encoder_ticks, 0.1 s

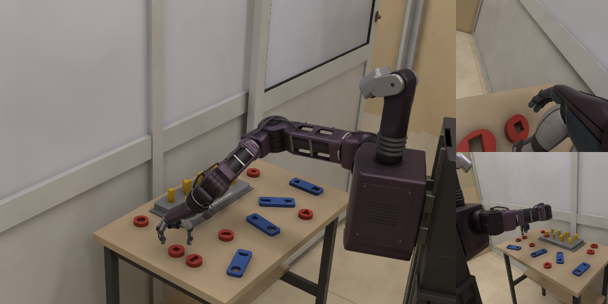R joints 84 27 -100 97 47 -64 75, 561 -22 43, 0 0 -100, 99 15 0, 56, tips 12 5 105, 20 73 105, 6 74 105, -9 34 56, -18 32 51. Torso joints 601. Base. Camera 111 1399 1051, 20 -87 -44, -97 -24 5
3008,2359,907,3154,2579,1320,2897,56,12,5,105,20,73,105,6,74,105,-9,34,56,-18,32,51,601,0,0,2048

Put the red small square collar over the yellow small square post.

2991,2358,903,3146,2563,1334,2897,56,13,5,105,20,72,105,6,74,105,-9,34,55,-18,32,51,601,0,0,2048
